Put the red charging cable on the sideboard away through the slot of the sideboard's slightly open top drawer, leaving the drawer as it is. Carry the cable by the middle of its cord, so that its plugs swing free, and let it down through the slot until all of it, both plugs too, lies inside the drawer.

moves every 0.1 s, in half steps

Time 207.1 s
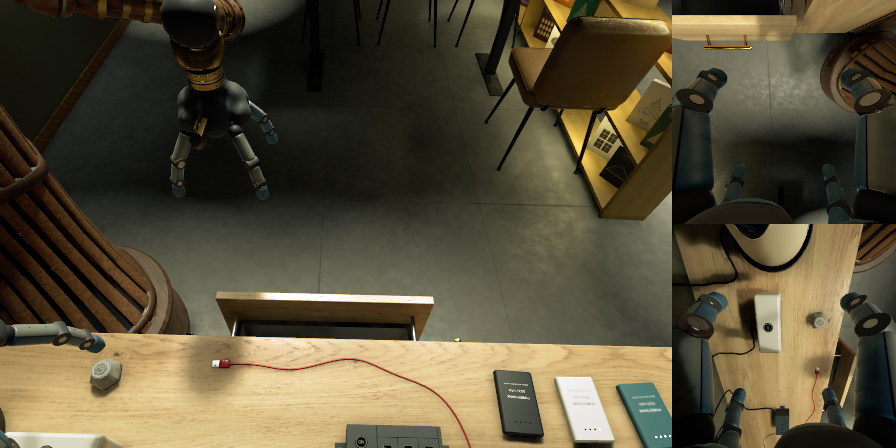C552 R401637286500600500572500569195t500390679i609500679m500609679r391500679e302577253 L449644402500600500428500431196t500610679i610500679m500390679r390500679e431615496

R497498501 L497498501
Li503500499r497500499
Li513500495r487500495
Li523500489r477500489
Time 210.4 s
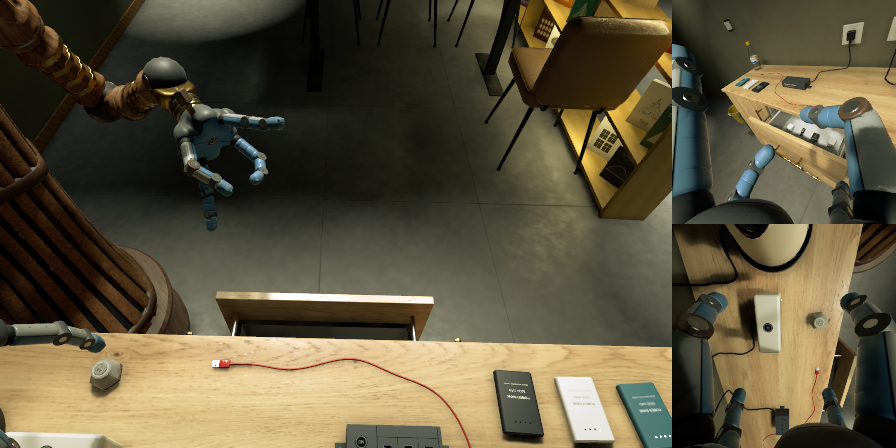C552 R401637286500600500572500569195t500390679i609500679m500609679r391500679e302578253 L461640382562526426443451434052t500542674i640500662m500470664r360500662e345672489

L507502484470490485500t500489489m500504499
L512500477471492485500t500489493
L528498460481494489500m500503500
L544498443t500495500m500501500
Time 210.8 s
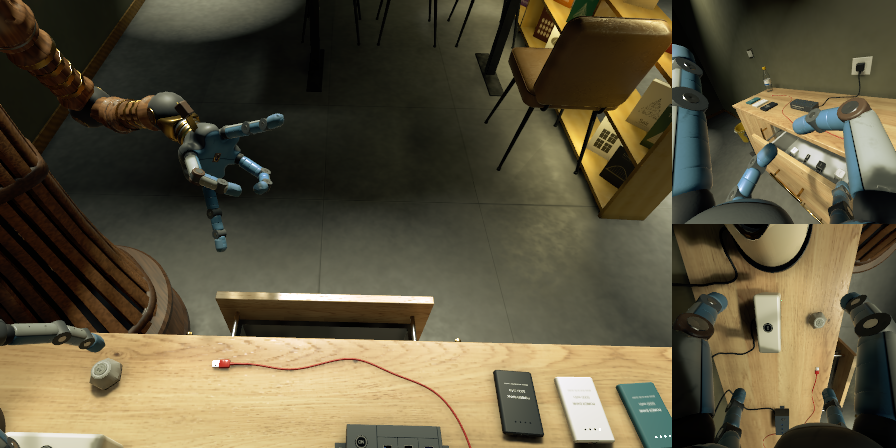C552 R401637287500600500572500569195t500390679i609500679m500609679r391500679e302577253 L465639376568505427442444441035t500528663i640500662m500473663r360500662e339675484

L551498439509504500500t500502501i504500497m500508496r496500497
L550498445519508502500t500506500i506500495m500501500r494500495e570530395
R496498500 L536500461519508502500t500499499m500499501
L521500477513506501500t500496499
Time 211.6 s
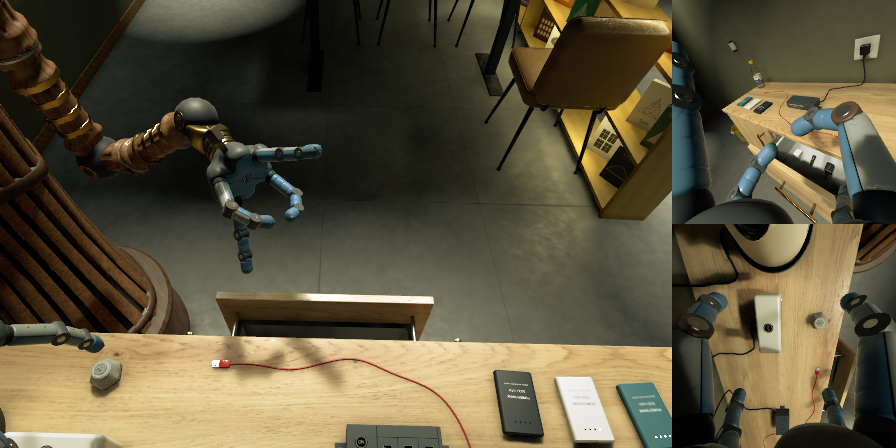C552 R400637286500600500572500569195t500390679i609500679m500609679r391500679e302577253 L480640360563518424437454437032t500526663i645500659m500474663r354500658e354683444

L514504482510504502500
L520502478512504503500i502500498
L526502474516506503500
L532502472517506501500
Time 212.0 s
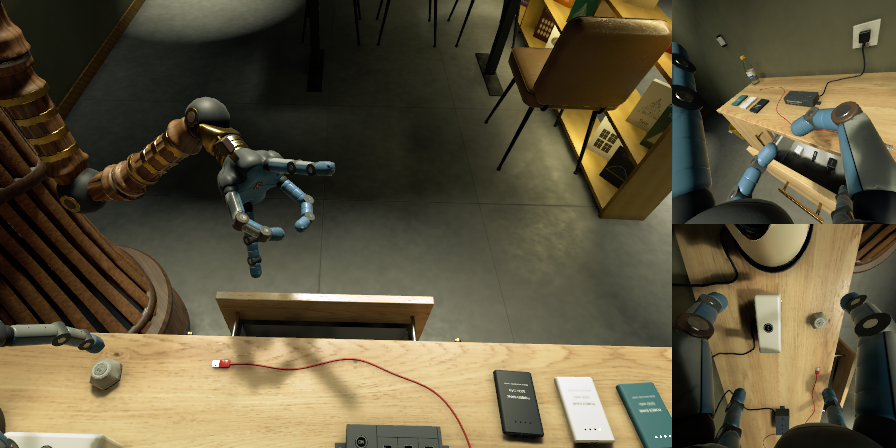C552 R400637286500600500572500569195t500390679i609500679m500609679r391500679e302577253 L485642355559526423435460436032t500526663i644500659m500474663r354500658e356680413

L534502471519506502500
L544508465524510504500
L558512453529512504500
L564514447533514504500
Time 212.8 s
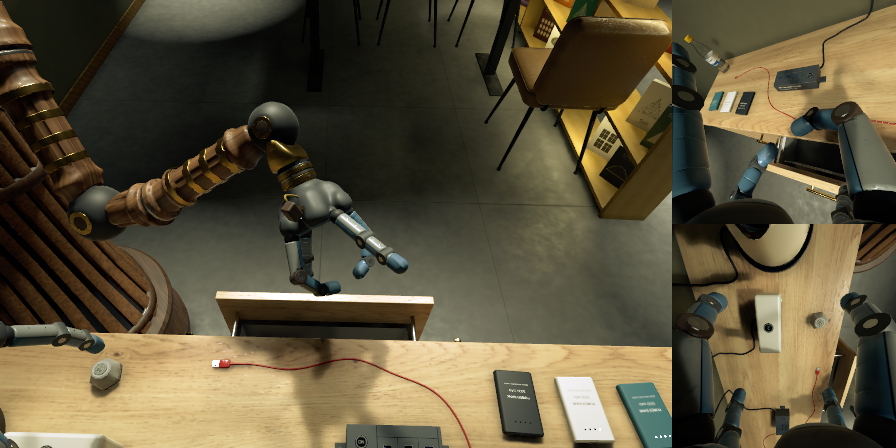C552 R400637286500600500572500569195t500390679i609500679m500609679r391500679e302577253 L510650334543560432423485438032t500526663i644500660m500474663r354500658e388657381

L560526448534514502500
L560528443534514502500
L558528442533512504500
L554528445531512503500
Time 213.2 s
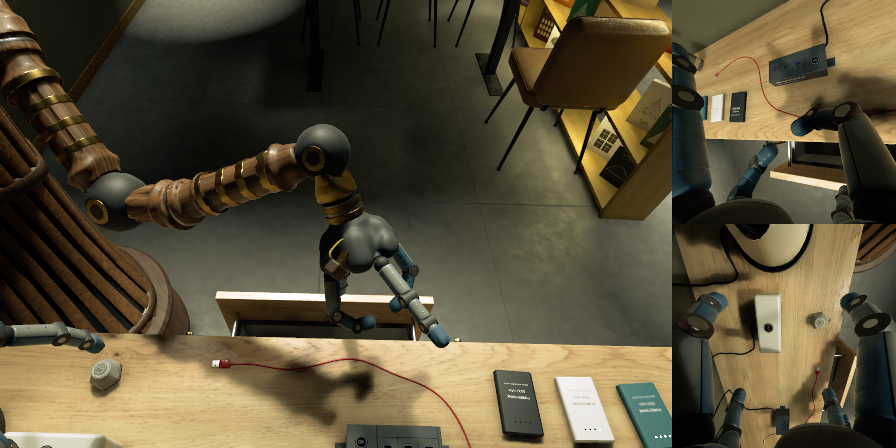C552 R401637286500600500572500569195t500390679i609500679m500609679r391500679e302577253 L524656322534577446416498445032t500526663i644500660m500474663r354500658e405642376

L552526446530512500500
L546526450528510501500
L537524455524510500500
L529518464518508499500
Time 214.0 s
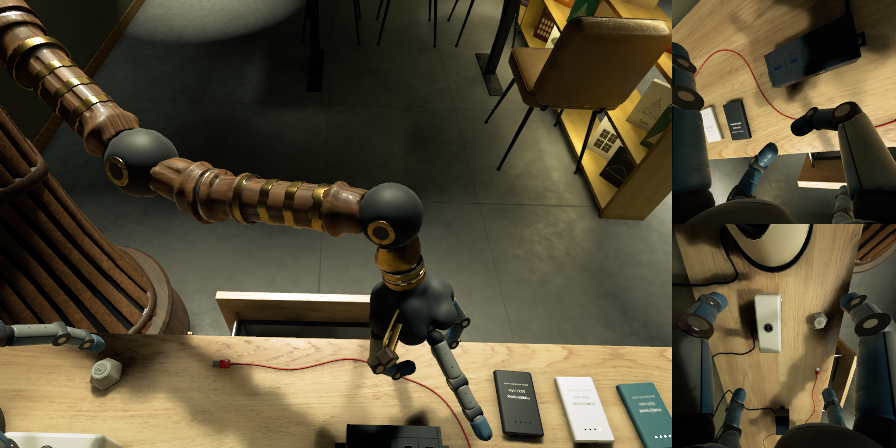C552 R400637286500600500572500569195t500390679i609500679m500609679r391500679e302577253 L538665309527590466410511457032t500526663i644500660m500474663r354500658e424617374

hold
hold
hold
L494498499
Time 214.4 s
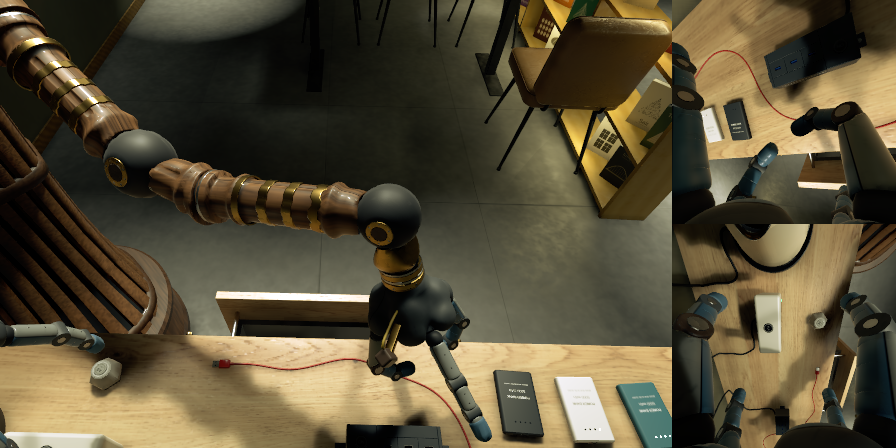C552 R400637286500600500572500569195t500390679i609500679m500609679r391500679e302577253 L538665308528590466411511457032t500526663i644500660m500474663r354500658e423617373

L491498500
hold
hold
hold
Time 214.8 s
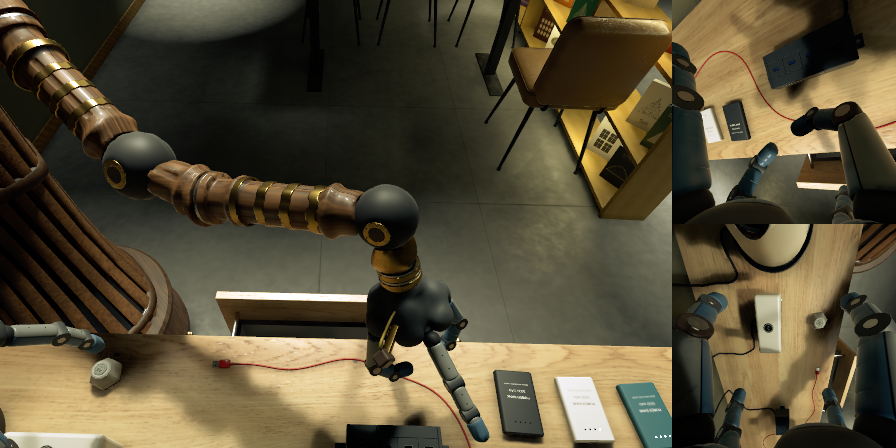C552 R400637286500600500572500569195t500390679i609500679m500609679r391500679e302577253 L537665308528590466411511457032t500526663i644500660m500474663r354500658e423618373

L498516499
L500538500
L500554500
L500560500
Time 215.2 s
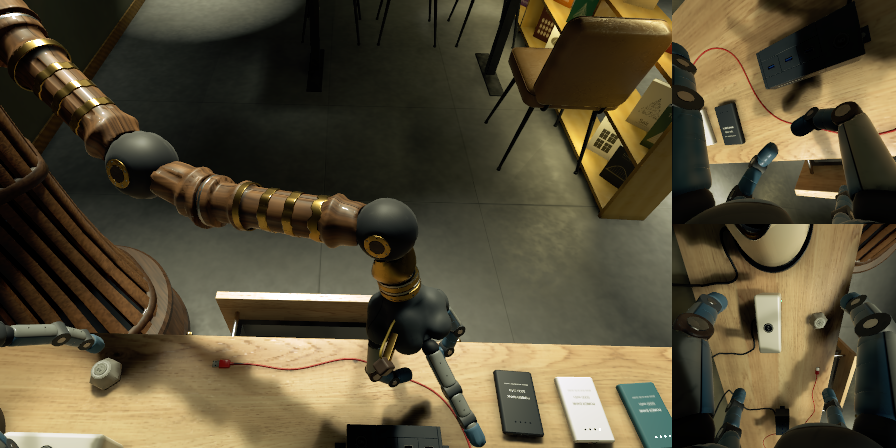C552 R400637286500600500572500569195t500390679i609500679m500609679r391500679e302577253 L538673308527590466410511457032t500526663i644500660m500474663r354500658e423619374

L500564500
L497560501
L497546503
L495528502
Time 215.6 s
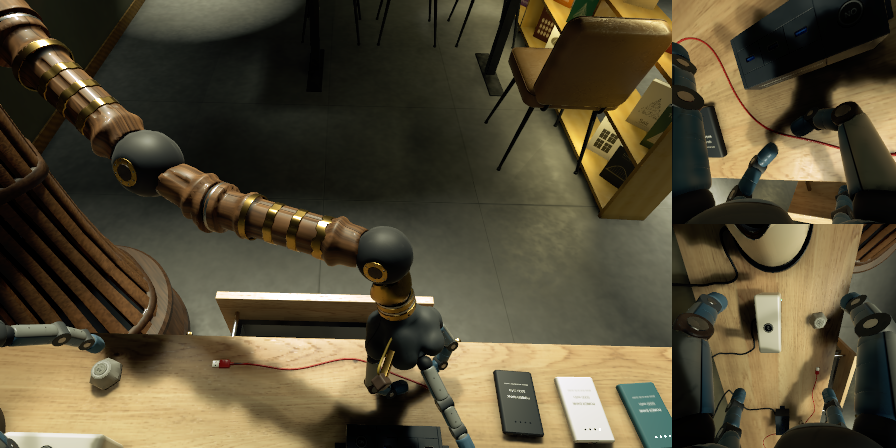C552 R401637286500600500572500569195t500390679i609500679m500609679r391500679e302577253 L539686308527590466410511457032t500526663i644500660m500474663r354500658e424620377

L495514502
L495508502
hold
L497504503
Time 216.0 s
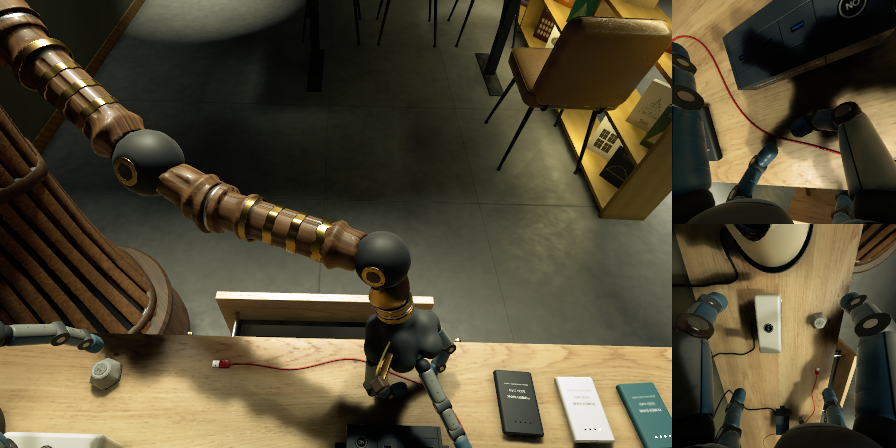C552 R400637286500600500572500569195t500390679i609500679m500609679r391500679e302577253 L538688307528590466411511457031t500525661i644500660m500474663r354500658e424620377

Lt500501502
hold
Lt500500502i502500498m500503500
Lt500497501m500505500
Lm500505500
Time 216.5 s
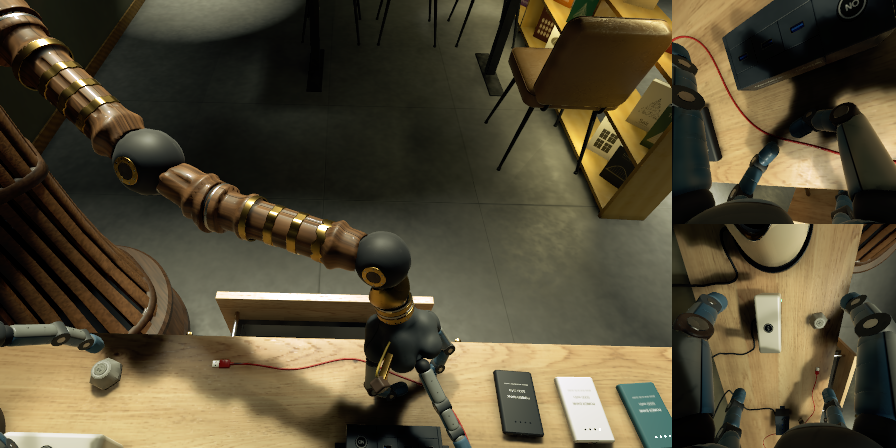C552 R400637286500600500572500569195t500390679i609500679m500609679r391500679e302577253 L538688307527590466410511457026t500523661i643500660m500478663r354500658e425620377

Lt500497501m500505500
Lt500497502m500505500
Lt500497502m500505500
Lt500497502m500505500
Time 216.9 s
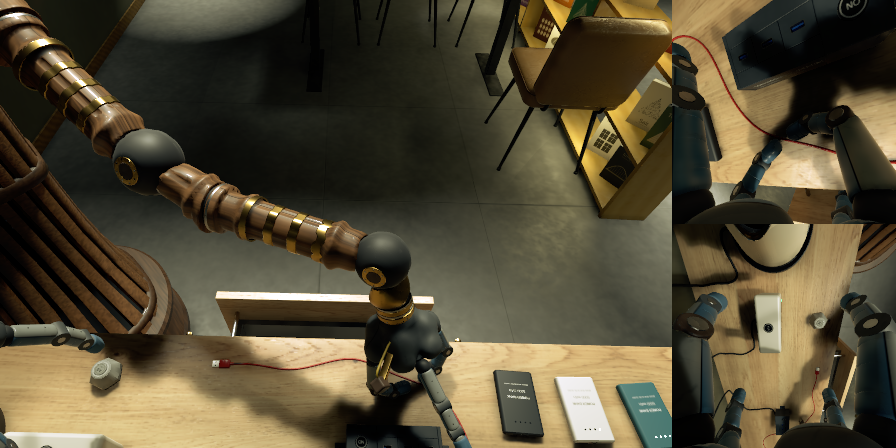C552 R400637286500600500572500569195t500390679i609500679m500609679r391500679e302577253 L538688307527590466411511457015t500518662i643500660m500483663r354500658e425620377

Lt500497501m500505500
Lt500496501m500505500
Lt500496501m500505500
Lt500497501m500506499
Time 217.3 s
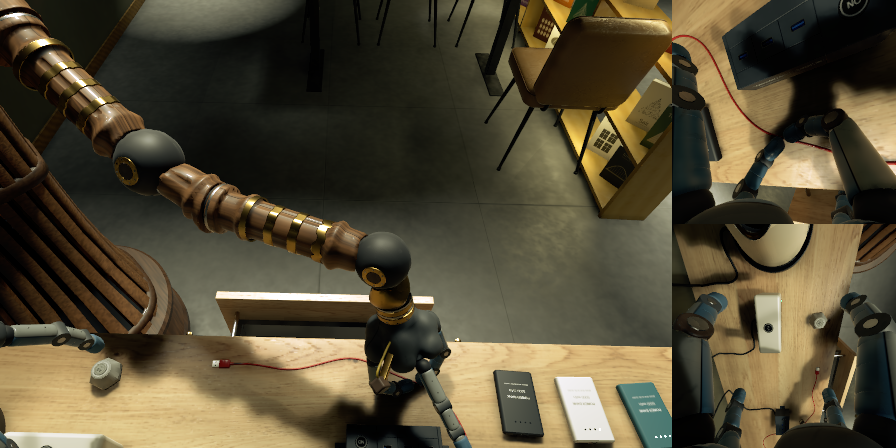C552 R400637286500600500572500569195t500390679i609500679m500609679r391500679e302577253 L539688307528590466411511457004t500512662i643500660m500489663r354500658e424620377

Lt500496501m500506499
Lt500496501m500506500
Lt500496501m500506502
Lt500496501m499506501
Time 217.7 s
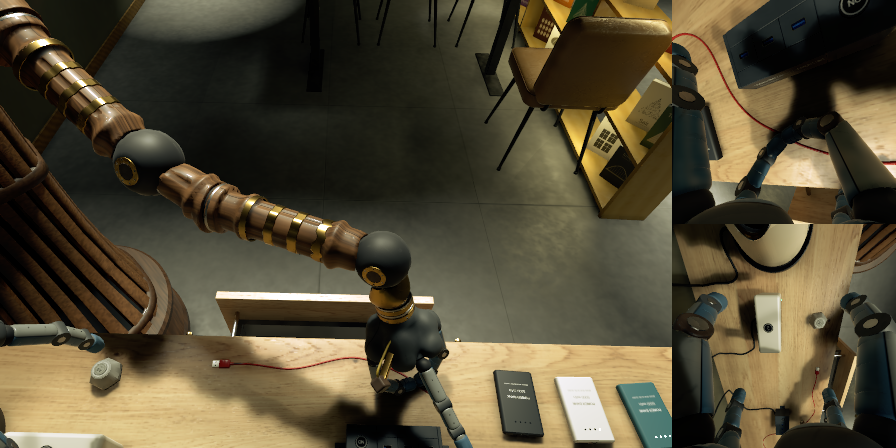C552 R400637286500600500572500569195t500390679i609500679m500609679r391500679e302577253 L539688308528590466411511457000t500509664i643500660m501494665r354500658e424620377

Lt500499500m499502499
Lt500492493i501500499m499513490r502500502
R500500500 L496506500t500486487i498500502m499523480r505500505
Lt500481483i494500505m499530472r509500508
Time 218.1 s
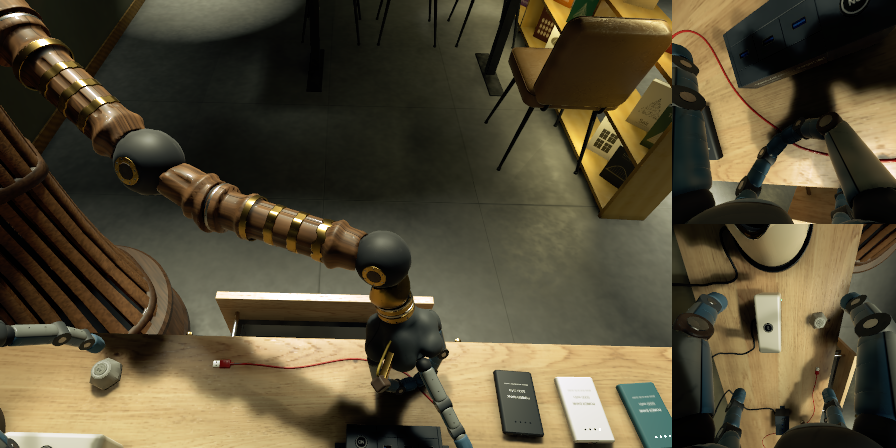C552 R401637286500600500572500569195t500390679i609500679m500609679r391500679e302577253 L539688308528590466411512457000t500508663i641500662m501494664r357500661e424620377

Li492500506r509500507
Li491500506r508500506
Li493500505r508500506
Li492500505r508500505
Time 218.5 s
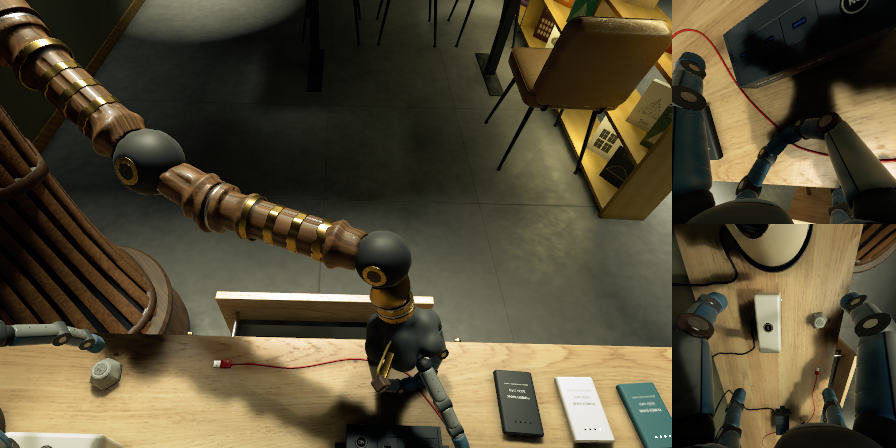C552 R401637286500600500572500569195t500390679i609500679m500609679r391500679e302577253 L539688308528590466411512457000t500508663i632500669m501495664r367500669e425620377

L494502499i492500505r508500505
L494492499r505500503
L493478501i494500503r506500503
L495462507t500483485i495500502m499527475
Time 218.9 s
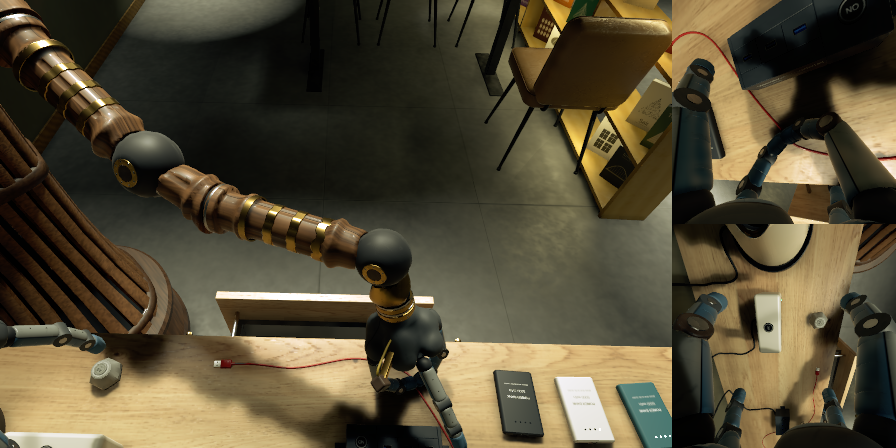C552 R401637286500600500572500569195t500390679i609500679m500609679r391500679e302577253 L539686308528590466411511457000t500507663i623500674m501495665r376500674e424621377

L495448511t500487488i494500503m499522481r506500503
R495498502 L494432513t500490492i493500503m499517487r507500503
L496418514t500488490m499520484
L498406514500492504500t500487489m499522481
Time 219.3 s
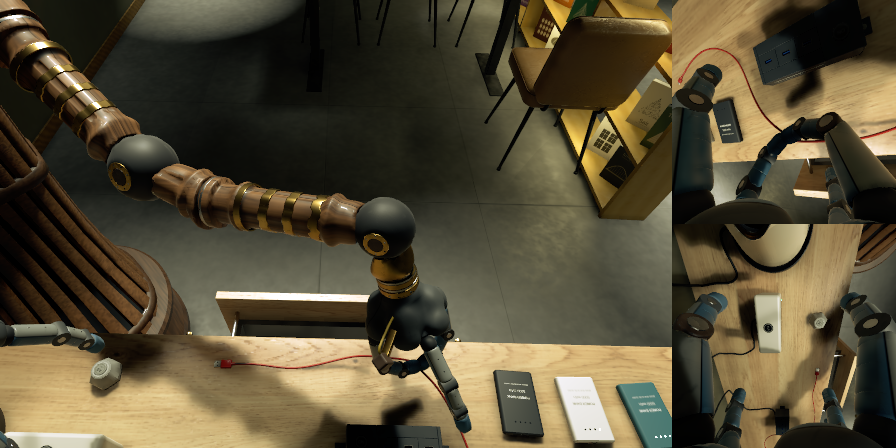C552 R400637286500600500572500569195t500390679i609500679m500609679r391500679e302577253 L538670310528590466411511456000t500508663i615500677m501495665r383500677e422621375

L496400514499484506500t500485487m499525478r502500501
L494396513499478506500t500483485m499527475
R497498501 L493396512500476509500t500482483m499529472
L490396509500474511500
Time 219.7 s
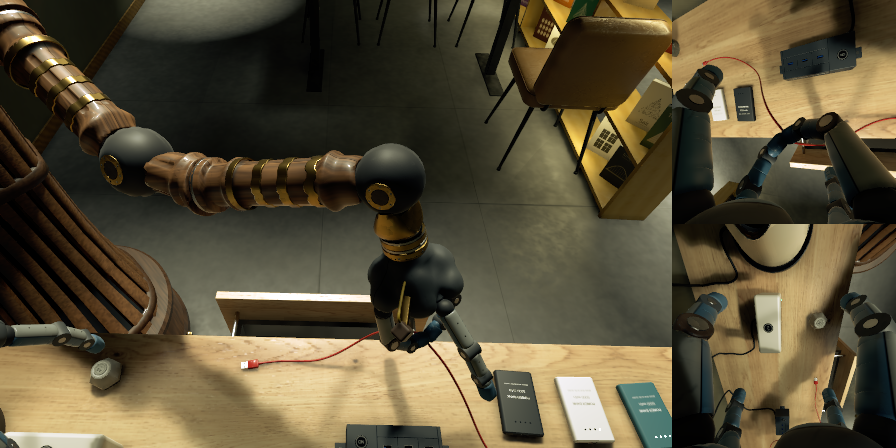C552 R401637286500600500572500569195t500390679i609500679m500609679r391500679e302577253 L537648313528591470419506442000t500508663i615500677m501495665r385500677e423614372

L489396510500472511500
L486396511500472509500
L484396511499474508500i501500500
L480398511499474508500e511432479
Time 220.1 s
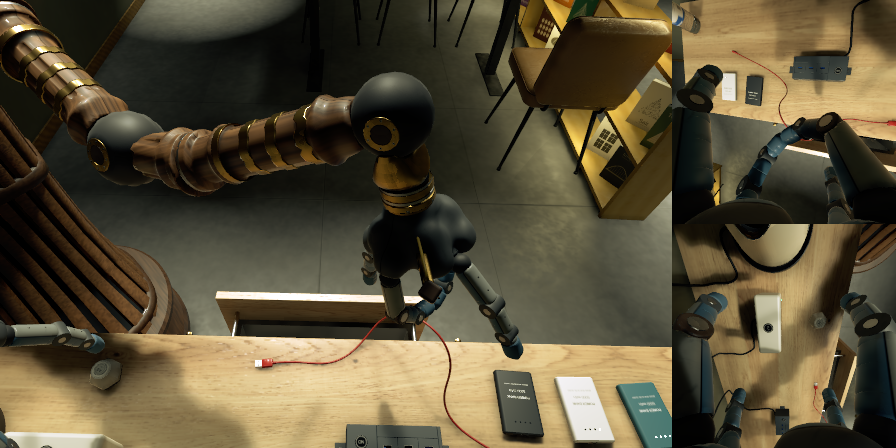C552 R401637286500600500572500569195t500390679i609500679m500609679r391500679e302577253 L535626315528593475433500426000t500508663i616500677m501495665r385500677e425604368

L477398512500474511500
L473398512500474511500
L473400517500472509500t500489491i503500498m499515484r496500498
L468402519500472509500i506500496r493500496
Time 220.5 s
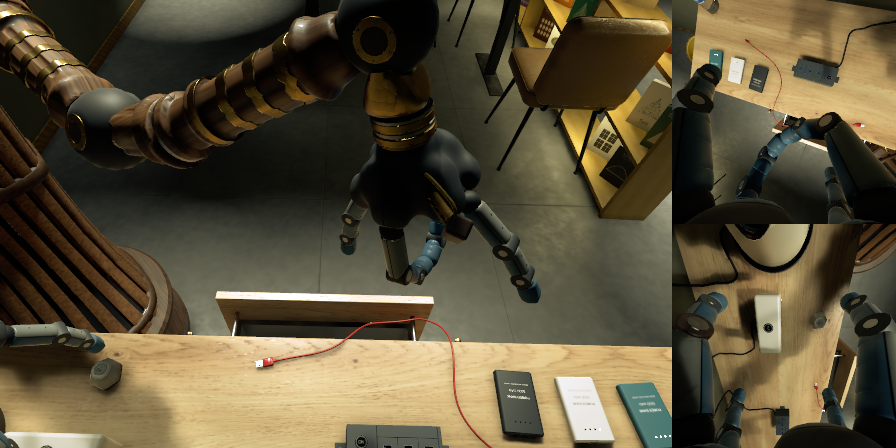C552 R400637286500600500572500569195t500390679i609500679m500609679r391500679e302577253 L529605319526594479449495414000t500508663i617500676m501494664r383500677e425591364

L463404519500474509500i508500496m499516483r492500496
L460406522500474509500t500489490i495500502m499518483r505500502
L457408525500474511500t500491492i491500504m499515486r509500504e495436487
L456416526500474509500t500495495i491500504m499510490e477426468
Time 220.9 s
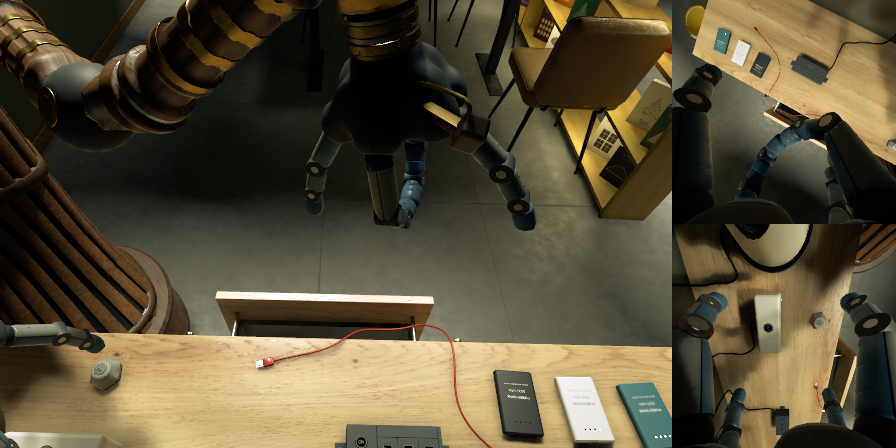C552 R401637286500600500572500569195t500390679i609500679m500609679r391500679e302577253 L521585324523596483468491406000t500507662i614500677m501494663r386500677e424580360

Re504502500 L455422528500476509500t500499498i491500504m499504495r509500504e455416452
L445426531500476509500t500501499i497500501m499501497r503500501e445408450
L438428536500474509500t500501500i507500497m499501498r492500497e443408456
L437436540503476508500i515500493m499501498r485500493e442422464
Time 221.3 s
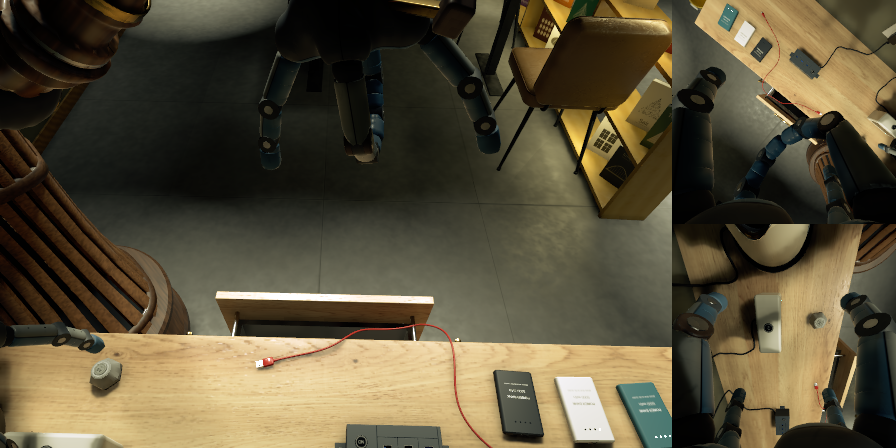C552 R400637286500600500572500569195t500390679i609500679m500609679r391500679e302577253 L509570331520597485487488402000t500509662i614500677m501492663r385500677e411563349

L439450541503478508500i516500493r485500493e447438472
L447462536504484506500i511500494r489500494e459448480
L456474531503492503500i507500496r493500496e463466484
L466484527504496502500i504500497r495500497e474482489
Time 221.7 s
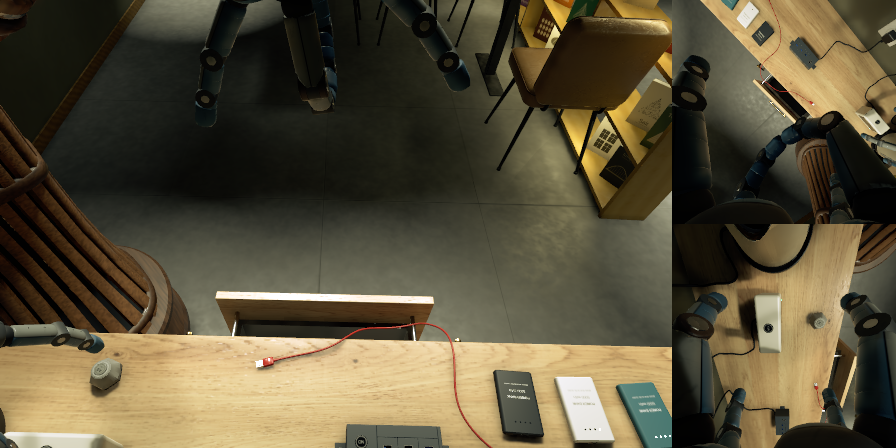C552 R400637286500600500572500569195t500390679i609500679m500609679r391500679e302577253 L499563339518597487497487401000t500509662i629500670m501492662r372500670e400552343

L475490522i503500498e484492493
L485496513m499502498
L493498506m499503498r499500499
hold
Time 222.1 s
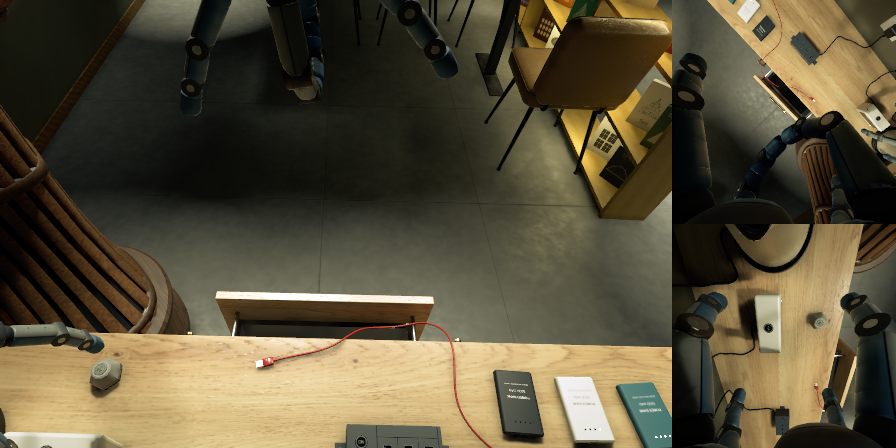C552 R400637286500600500572500569195t500390679i609500679m500609679r391500679e302577253 L496562341518598489498489401000t500509662i631500669m500492662r369500669e397551342

hold
Lt500499500
hold
hold
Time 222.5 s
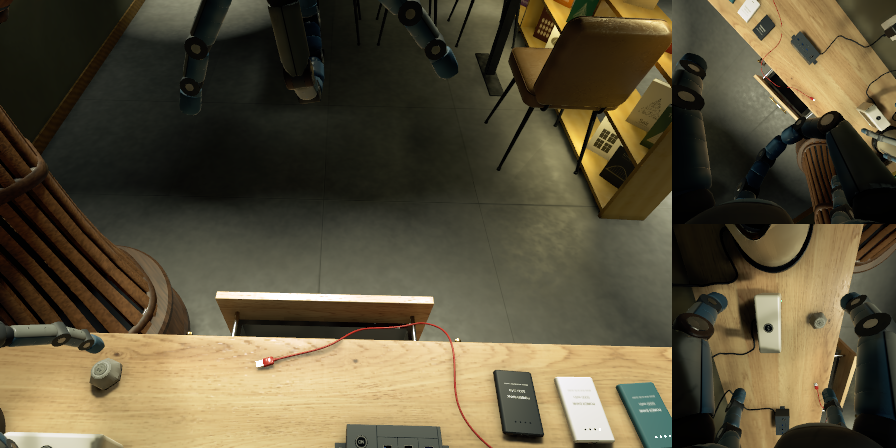C552 R400637286500600500572500569195t500390679i609500679m500609679r391500679e302577253 L496562341518598489498489401000t500509662i631500669m500492662r369500669e397551342

L498496504
hold
hold
L499498502
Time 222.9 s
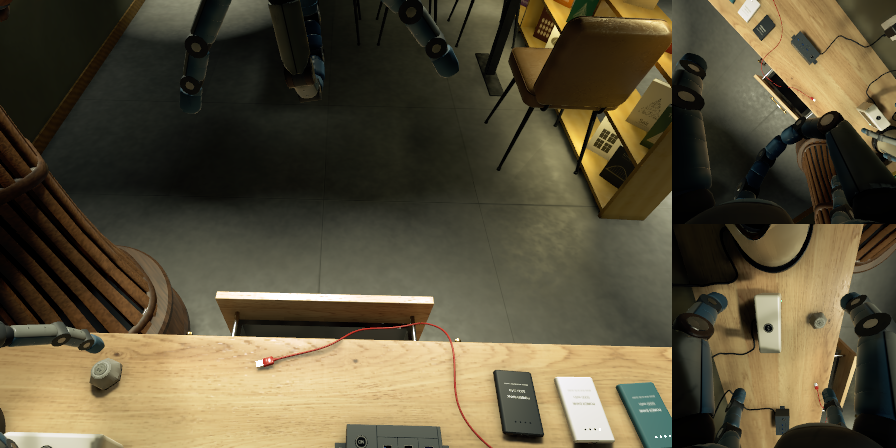C552 R400637286500600500572500569195t500390679i609500679m500609679r391500679e302577253 L496562341518598489498489401000t500509662i631500669m500492662r369500669e397551342

Lt500506505i502500499m500496504r498500499
Lt500523514i506500496m500476514r494500496
Lt500566522i511500492m500429522r489500492
Lt500587513i512500490m500419516r488500491
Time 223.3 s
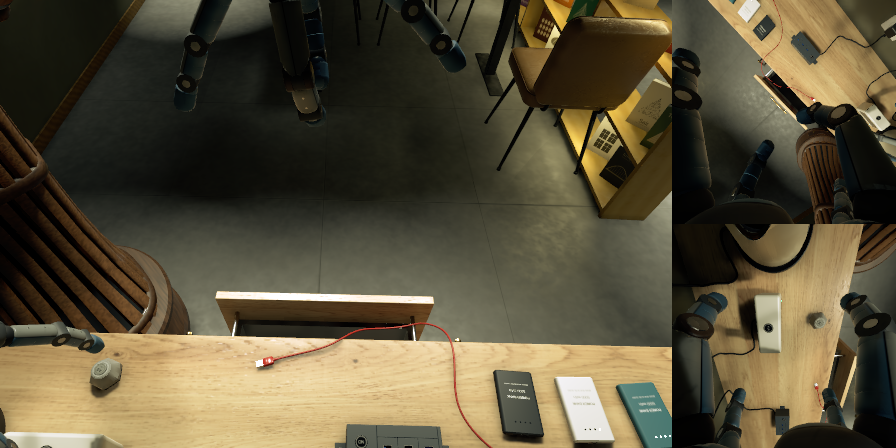C552 R400637286500600500572500569195t500390679i609500679m500609679r391500679e302577253 L497562341518598489498489401087t500555684i639500664m501448684r361500663e397550342

Lt500562504i510500492m500435504r491500493
Lt500535495m500460494
Lt500516495m500477494r499500499
hold
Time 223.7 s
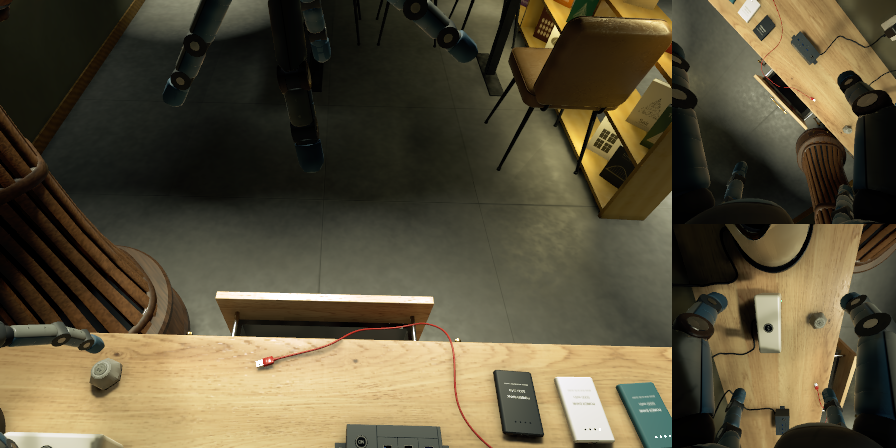C552 R400637286500600500572500569195t500390679i609500679m500609679r391500679e302577253 L497562341518598489498489401196t500608680i646500657m501393680r355500658e397550342

Lt500502498m500496498
L505506502499504497500t500488499m499506499e504496502
L516514503499508497500t500484500m499512499e495488502
L528524501498512495500m500510499e497480503
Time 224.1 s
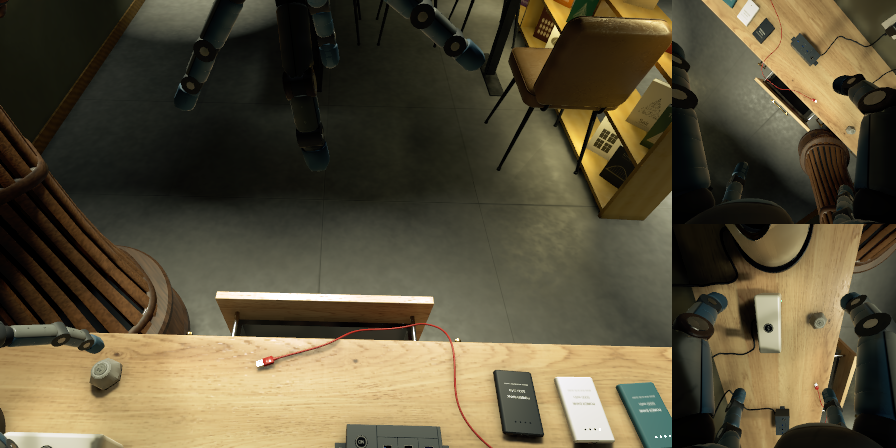C552 R400637286500600500572500569195t500390679i609500679m500609679r391500679e302577253 L499564341519597488493489401176t500596679i646500657m500400679r354500658e397549342

R499498502 L537534501498516490500t500494500m500510500e495478502
L543542501497520488500t500497500m500512500e497482503
L548548501497522488500t500496500m500512500e513504506
L548550501497522488500t500495500m500511500e524526506
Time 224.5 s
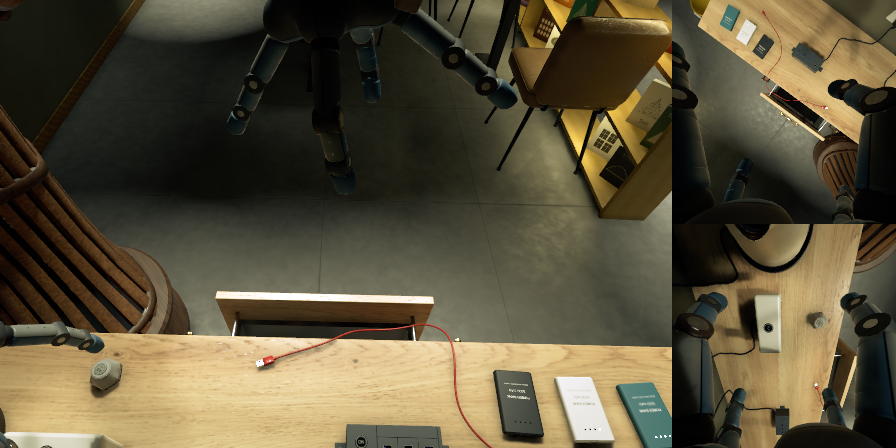C552 R400637286500600500572500569195t500390679i609500679m500609679r391500679e302577253 L510574340523596482477487404157t500590679i646500657m500414679r354500658e396545343

L547554503497520488500t500493500m500512500e524532506
L545556502497520488500t500492500m500512500
L544556504497522488500t500492500m500512500
L542556503497522486500t500492500m500512500
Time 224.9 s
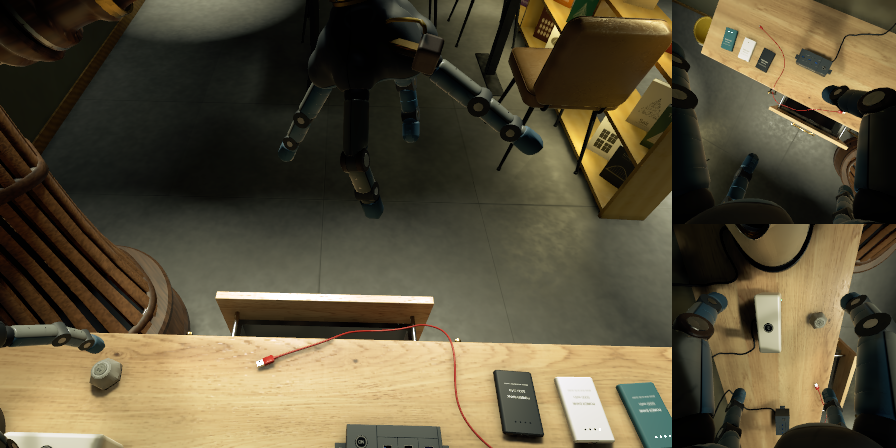C552 R401637286500600500572500569195t500390679i609500679m500609679r391500679e302577253 L520587340528593476460488409133t500580679i646500657m500428679r354500658e402552344

L540558502495522487500t500493500m500512500
L540558502495522487500t500492500m500512500
L540560504497522488500t500492500m500512500
L536562503497522488500t500490500m500512500
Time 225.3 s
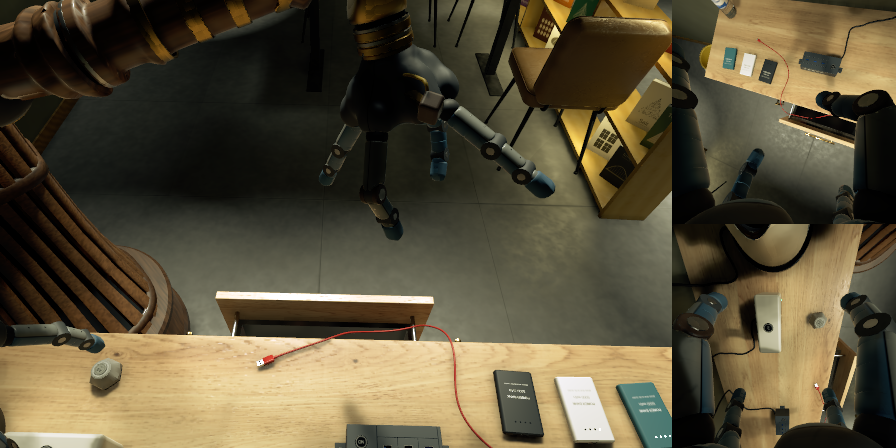C552 R401637286500600500572500569195t500390679i609500679m500609679r391500679e302577253 L530600340531590468444490418108t500570679i646500657m500442679r354500658e407560346

L536560503495522487500t500489500m500512500
L532562501495522487500t500488500m500512500
L532562501497522488500t500488500m500512500
L531564503496522489500t500487500m500513500
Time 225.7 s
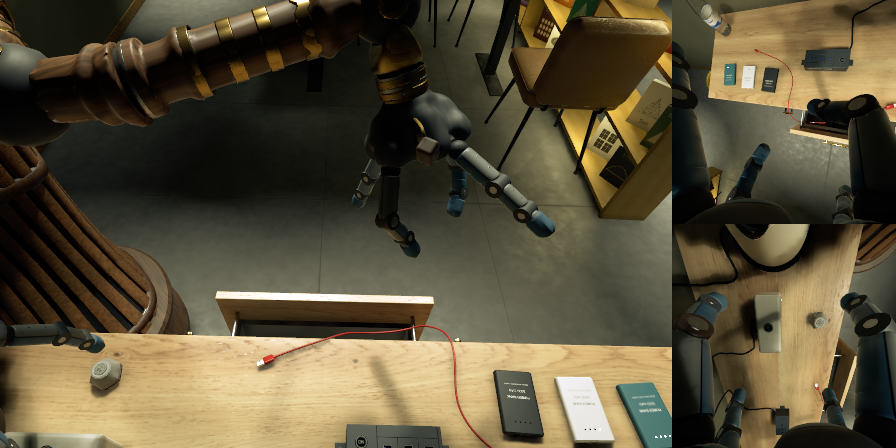C552 R401637286500600500572500569195t500390679i609500679m500609679r391500679e302577253 L538614339532586460430493429079t500555679i646500657m500457679r354500658e412569350

L531564503496522489500t500487500m500513500
L528566501495522487500t500487500m500513500
L527566503495522487500t500487500m500511500
L523564501497522488500t500487499m500506499
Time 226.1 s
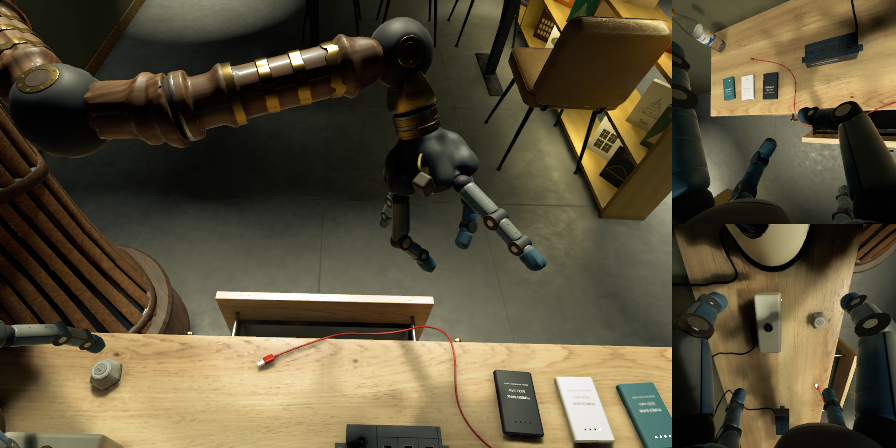C552 R401637286500600500572500569195t500390679i609500679m500609679r391500679e302577253 L545629339532582452418498442047t500538679i646500657m500471680r354500658e419578355

L523566503497520488500t500487499m500504499e528540532
L521568502495520487500t500496498i499500501m500508497e531536533
L519568502494522489500t500501500i499500500m500501500
L516568503496520489500t500497501
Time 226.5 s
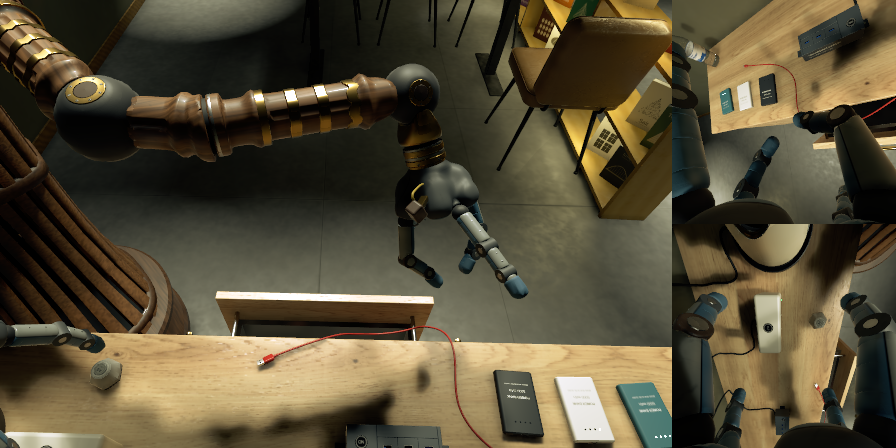C552 R401637286500600500572500569195t500390679i609500679m500609679r391500679e302577253 L550644339530578445410504457036t500532678i645500658m500476678r354500658e425586362

L514568502498518490500t500498501i501500499
L510570502499512493500t500496500
L506570501t500494497i499500502m500510496r502500501
L503564499t500499500i499500501m500500501r500500499e513528525
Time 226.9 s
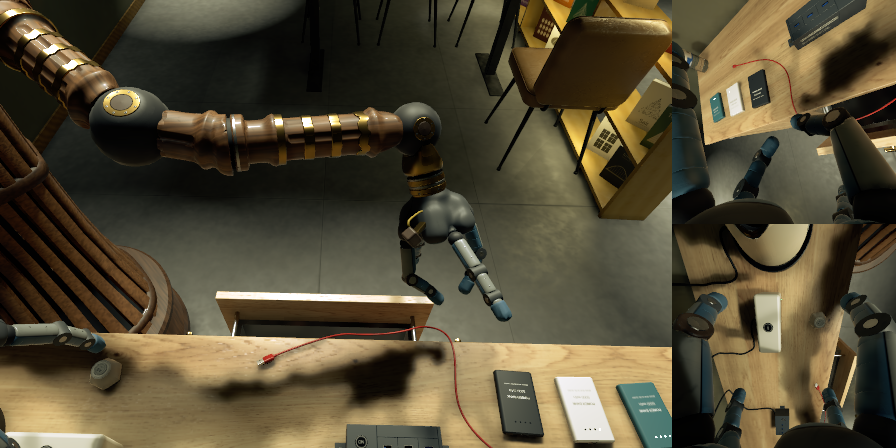C552 R401637286500600500572500569195t500390679i609500679m500609679r391500679e302577253 L553661338528577442407507464027t500525677i646500657m500478677r356500659e429595369

L502552501t500497499m500504498r499500500
L499538502t500501502i501500499m500495502r498500499
L497526503t500500501i504500497
L496512500
